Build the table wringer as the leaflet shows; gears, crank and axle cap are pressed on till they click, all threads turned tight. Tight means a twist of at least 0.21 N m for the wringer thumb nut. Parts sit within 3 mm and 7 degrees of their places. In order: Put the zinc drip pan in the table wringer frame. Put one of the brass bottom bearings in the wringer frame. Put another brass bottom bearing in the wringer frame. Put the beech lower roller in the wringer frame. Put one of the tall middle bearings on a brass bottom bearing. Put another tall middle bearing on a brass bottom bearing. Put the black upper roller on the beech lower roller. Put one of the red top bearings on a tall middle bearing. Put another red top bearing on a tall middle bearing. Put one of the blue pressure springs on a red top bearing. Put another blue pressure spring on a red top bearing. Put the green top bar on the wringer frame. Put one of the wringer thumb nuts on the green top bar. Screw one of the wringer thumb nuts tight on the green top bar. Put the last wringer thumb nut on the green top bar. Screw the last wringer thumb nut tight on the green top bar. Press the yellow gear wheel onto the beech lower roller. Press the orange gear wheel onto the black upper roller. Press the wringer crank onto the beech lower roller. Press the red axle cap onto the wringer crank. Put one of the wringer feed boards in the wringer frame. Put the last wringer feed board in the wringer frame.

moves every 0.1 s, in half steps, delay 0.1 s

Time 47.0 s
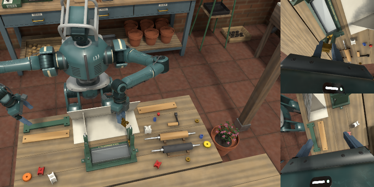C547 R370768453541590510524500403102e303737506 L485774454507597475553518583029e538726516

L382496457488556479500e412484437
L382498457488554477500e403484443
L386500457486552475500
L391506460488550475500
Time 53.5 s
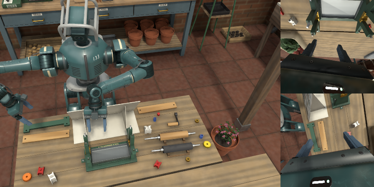C547 R370768453541590510524500403102e303737506 L461773437505590456600494500068e518722502

L627504496515544491500
L627504496513544491500
L626508502513544491500
L626516508513544491500
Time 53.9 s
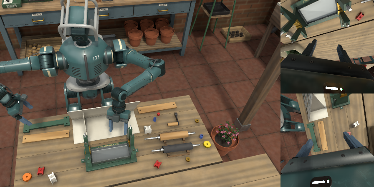C547 R370768453541590510524500403102e303737506 L488774436498594465594490468068e535728512

L623528520513544491500
L618542531513544489500e544522548
L610554543513542491500e541524550
L600564552511540491500e539528552
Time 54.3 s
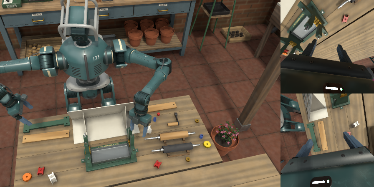C547 R370768453541590510524500403102e303737506 L514781441495597475579488439068e545733522

L593572559511538491500
L588576563511536493500
L588574563511536493500
L586576564511536493500
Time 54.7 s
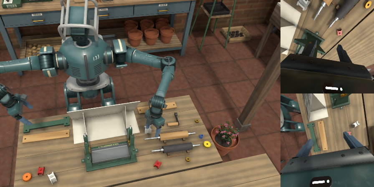C547 R370768453541590510524500403102e303737506 L533796453495599484559490420068e553740533

L586576564511536493500
L588576563511536493500
L585572560511534493500
L579568556511532493500
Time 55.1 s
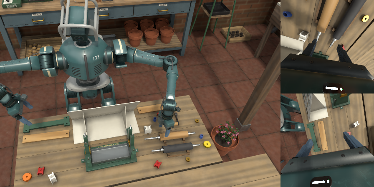C547 R370768453541590510524500403102e303737506 L552812466497600493536495407068e557746543

L566554546509526493500e506508521
L549540533505520494500
L526522519502512498500
L511510509
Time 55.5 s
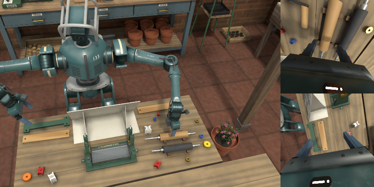C547 R370768453541590510524500403102e303737506 L564822475500600499519499402068e558749548

hold
hold
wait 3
L498500498
hold
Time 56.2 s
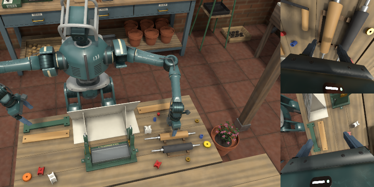C547 R370768453541590510524500403102e303737506 L565823476500600499518499402068e559749549

hold
hold
L506520503
L514540503500500498500
L518552504
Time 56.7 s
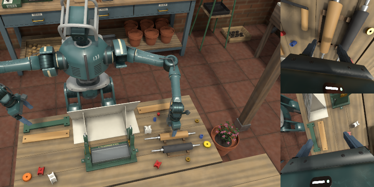C547 R370768453541590510524500403102e303737506 L565824475500600499518499402068e558750548

L518554502
L514548501502502500500
L508538501
L502530500500500500500
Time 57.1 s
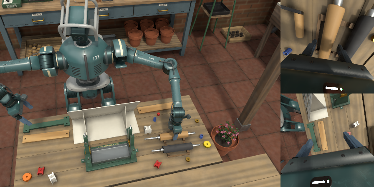C547 R370768453541590510524500403102e303737506 L569835476501600500518500402068e558753546

L502526502
L502516500
hold
hold
